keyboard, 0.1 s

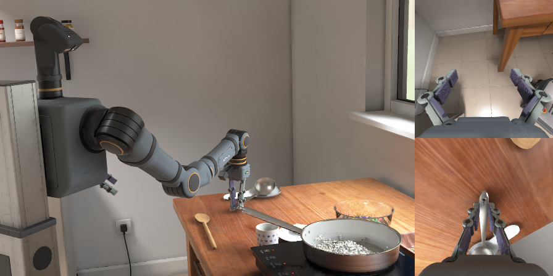R 74 602 1837, -4 99 10, -81 -9 59, 17. L -375 590 2046, 74 64 19, 17 9 -98, 106. Camera 632, -1 20 98, 100 5 0

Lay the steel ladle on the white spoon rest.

R> a8 w9 e4 x17
